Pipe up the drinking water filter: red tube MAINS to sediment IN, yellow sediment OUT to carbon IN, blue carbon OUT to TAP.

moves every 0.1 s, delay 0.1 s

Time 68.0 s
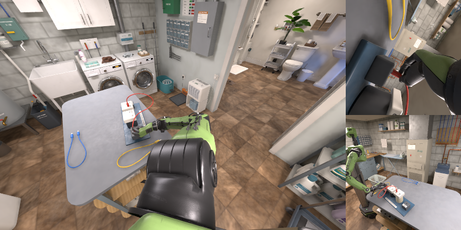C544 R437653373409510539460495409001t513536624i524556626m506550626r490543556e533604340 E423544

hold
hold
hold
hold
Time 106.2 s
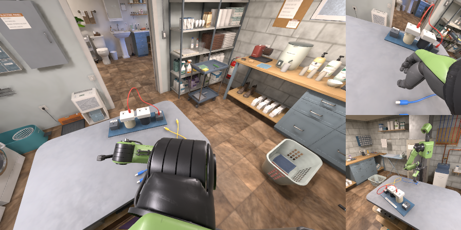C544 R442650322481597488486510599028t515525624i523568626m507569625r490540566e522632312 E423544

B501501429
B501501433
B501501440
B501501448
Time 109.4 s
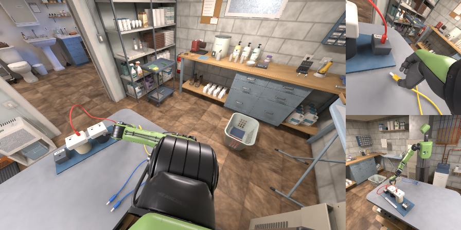C544 R431667368493600501505499600024t515527624i524567625m506567625r490540566e506625325 E423544

R501513500
R501509500
R500506499500499500500
R500505500500499500500
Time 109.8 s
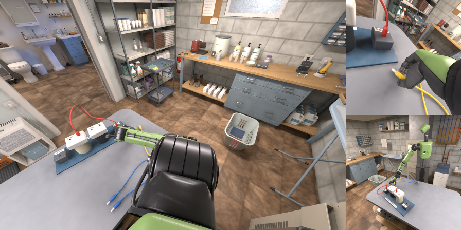C544 R431673368492600500505501600024t515527624i524567625m506567625r490540566e507626324 E423544

hold
hold
hold
Rt500504500i500495500m500496500
hold
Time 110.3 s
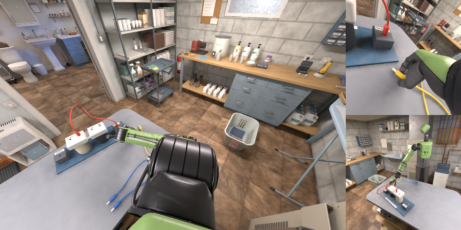C544 R431674368492600500504501600023t515527624i524566625m506566625r490540566e507626324 E423544

Ri500494500m500496501
Rt500503501i500494500m500496501
Rt500499500i500499499m500496500
Ri499500499m500495500
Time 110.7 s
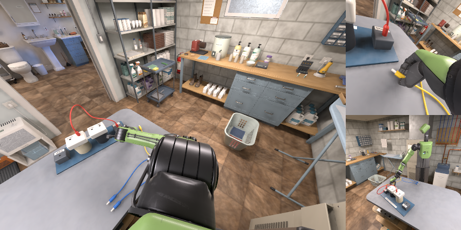C544 R431674368492600500504501600016t515530624i524561626m506562625r490540566e507626324 E423544

R500502499m500495500
hold
Rt500501500i500501500m500501500
Rt501512497i500496499m500497498r500500499
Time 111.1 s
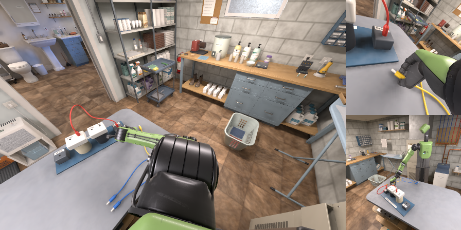C544 R431674368492600500504501600015t515529624i523561625m506557625r490540566e507626324 E423544

Rt502522493i499491497m499492496r500500497
Rt502527489i498487495m499487494
R500500499t502525490r500500497
R500497499m499487494r500500497
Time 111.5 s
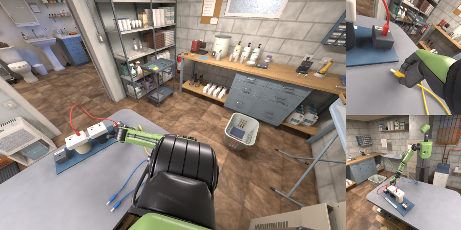C544 R431674368492600499504501600009t516534623i524559624m506556624r490540563e507626324 E423544

R499492499t501521492i498490497m499489495
R499488500501501500500t501517494i499492497m500491496r500500497
R498484500
R498482500502500499500i499491497r500501497
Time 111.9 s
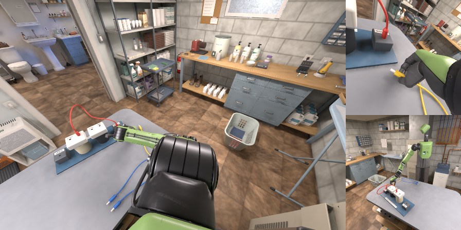C544 R431671368492600501505500600009t516534623i524559625m506556625r490540560e507626324 E423544

R499482500
R499485500501501499500
R499489500r500501498
R499493500
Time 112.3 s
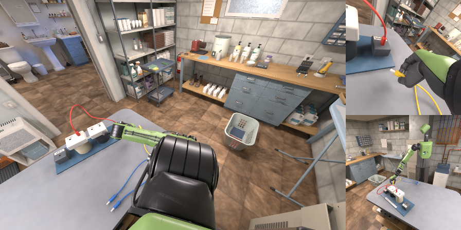C544 R431664368493600502506498600009t517534623i524559625m507556625r490541557e506624326 E423544

hold
R500499500
hold
hold
hold
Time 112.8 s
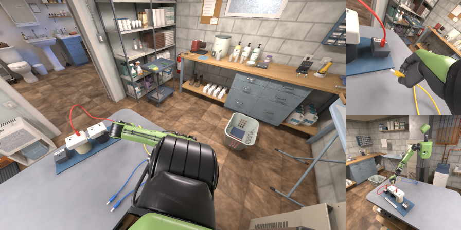C544 R430662368493600503506498600009t517534623i524559625m507556625r490542556e505624326 E423544

hold
hold
hold
hold
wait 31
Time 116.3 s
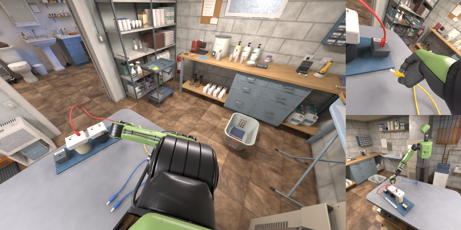C544 R430663368494600503506498600009t517534623i524559625m507556625r490542556e505624326 E423544

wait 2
R510498496501497497500
R521495492502495492500
R534492486503492487500
R542490481503489483500
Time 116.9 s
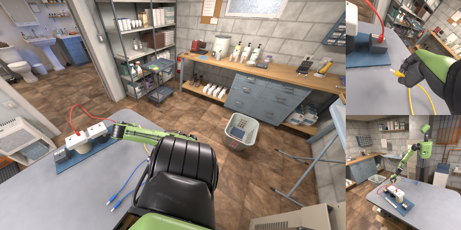C544 R437661366501600505501495600009t517534623i524559625m507556625r490542556e509624327 E423544

R545488475502485479500t501519493i498491497m499490495r500501500
R539488473500481477500t501522492i498489497m499489495
R517495475497477481500t501525491i497488496m499488494
R490502478494475487500t502526490i497487495m499487494
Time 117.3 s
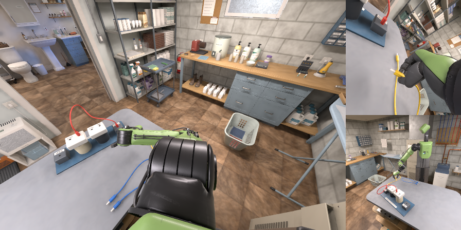C544 R455656356528595511475497597008t517534623i524559625m507556625r490543556e520620329 E423544

R464507482492474494500t501523491i498488495
R448508485493474501500t500518494i499490497m499489496
R441507486495475506500t501520493i499489497m498489495
R440504485497476508500t501523491i498488496m498487494
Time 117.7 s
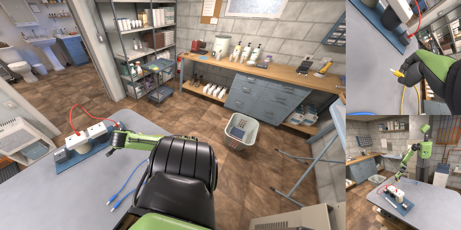C544 R439659349529595513441507580008t517534624i524559625m507556626r490543556e514627322 E423544

R441499484500476510500t502527489i497486495m498486493
R441495483502476511500t502528488i497485494m499485492
R442492483505476512500
R443488482507476513500
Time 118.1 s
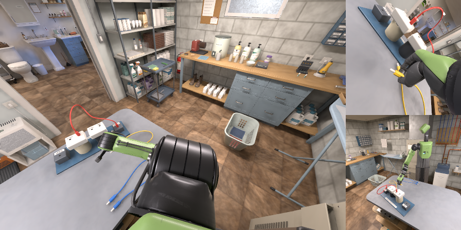C544 R413658343510597521416497555007t517534624i524558626m505555625r490543556e501632314 E423544

R445484481510476513500
R447480480513477514500
R450477481516477514500
R453474481518479514500
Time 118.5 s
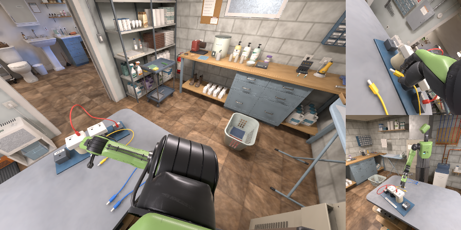C544 R389651336483592535406474521007t517534624i525558626m506555625r490543556e491635305 E423544

R458472483521481513500
R463472486524483512500
R468472490526485511500
R473474493527488509500t501526490i496487495m499487494
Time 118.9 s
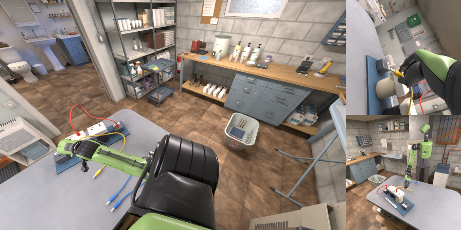C544 R371638330456572554411457484008t517534624i525558626m506555625r490543556e483635298 E423544

R477478498529490506500t500521493i497489496m499489495
R480482504530492503500
R482488511531495500500
R484494517530497496500
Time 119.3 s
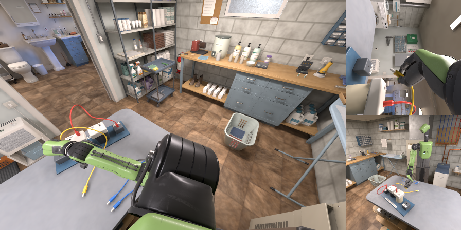C544 R361628332443541571418465455008t517533625i524559626m505554626r490543556e477634295 E423544

R487501523528499492500
R489506528526500489500
R492508525520501489500
R495506519513501491500t501523491m500489494
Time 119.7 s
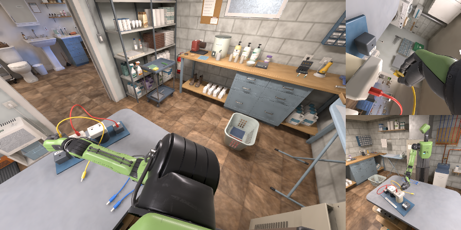C544 R356628341445519581417492445008t517533625i524559626m505554626r490543556e471631298 E423544

R498503511t500522492m500489495
hold
R501500500500500500500
hold
